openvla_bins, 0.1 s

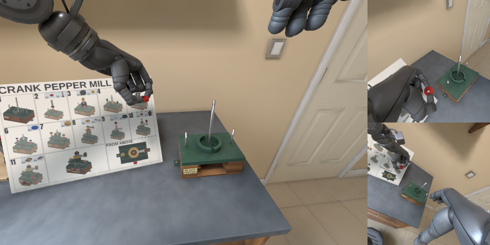R 89 -62 65, 0 87 50, 0 -50 87, 96, tips 15 -12 123, 21 106 124, 4 106 125, -13 107 122, -28 104 102. L -90 -48 313, 36 84 39, -25 50 -83, 9, tips 18 -30 107, 18 -62 109, 6 -44 67, -10 -41 60, -21 -40 54. Base. Head 0 17. Camera 366, 0 -86 -52

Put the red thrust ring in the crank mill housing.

127 128 127 128 128 128 255 128 128 128 128 128 128 128 128 128 128 128 128 128 128 128 127 128 128 128 128 128 14 128 128 128 128 128 128 128 128 128 128 128 128 128 128 128 132 106 130 128 128
